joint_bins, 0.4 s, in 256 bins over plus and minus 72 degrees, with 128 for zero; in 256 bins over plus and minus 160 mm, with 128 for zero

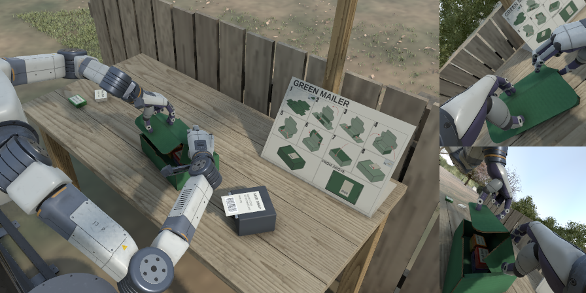R joints 29 52 -41 103 119 -29 -62, 550 -130 140, 31 59 -75, 39 64 66, 57, tips 15 11 124, 24 83 125, 7 83 125, -10 40 66, -21 39 59. L joints 71 21 -76 115 36 -99 81, 507 -3 175, 5 -1 -100, -100 3 -5, 56, tips 16 -11 125, 23 -82 125, 6 -83 125, -10 -40 66, -21 -39 60. Torso joints 699. Base. Camera 28 -958 956, 46 61 -64, 80 -61 -1

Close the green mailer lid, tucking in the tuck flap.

171 121 102 113 90 95 182 159 128 128 128 128 128 128 128 128 128 128 128 128 128 128 128 128 128 128 128 128 128 128 151 127 128 127 128 128 128 128 128 128 128 128 128 128 128 128 126 128 128 128
